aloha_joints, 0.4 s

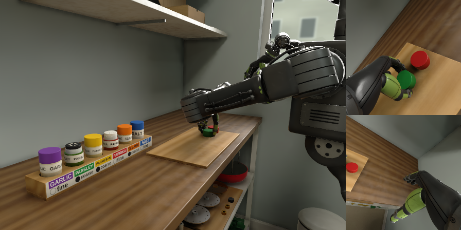R joints 87 78 -60 113 -101 85 -147, 453 -369 255, 0 -1 -100, 100 0 0, 96, tips 15 -12 123, 21 106 124, 4 106 125, -13 107 122, -28 104 102. L joints 68 7 -80 88 33 -84 73, 518 -72 31, 0 0 -100, -100 10 0, 48, tips 15 -13 125, 24 -76 126, 6 -76 126, -10 -40 66, -22 -40 59. Torso joints 421. Base. Camera -132 811 333, 69 -69 -21, -70 -71 2
[1.194, 0.122, -1.405, 1.539, 0.575, -1.468, 1.269, 0.50, 0.015, -0.013, 0.125, 0.024, -0.076, 0.126, 0.006, -0.076, 0.126, -0.010, -0.040, 0.066, -0.022, -0.040, 0.059, 1.519, 1.356, -1.048, 1.972, -1.766, 1.480, -2.560, 1.00, 0.015, -0.012, 0.123, 0.021, 0.106, 0.124, 0.004, 0.106, 0.125, -0.013, 0.107, 0.122, -0.028, 0.104, 0.102, 0.421, 0.000, 0.000, 0.000]

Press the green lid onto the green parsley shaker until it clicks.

[1.250, 0.241, -1.351, 1.661, 0.667, -1.523, 1.226, 0.30, 0.019, -0.054, 0.112, 0.022, -0.057, 0.121, 0.005, -0.057, 0.119, -0.010, -0.040, 0.063, -0.021, -0.040, 0.057, 1.518, 1.356, -1.049, 1.974, -1.767, 1.479, -2.557, 1.00, 0.015, -0.012, 0.123, 0.021, 0.106, 0.124, 0.004, 0.106, 0.125, -0.013, 0.107, 0.122, -0.028, 0.104, 0.102, 0.422, 0.000, 0.000, 0.000]
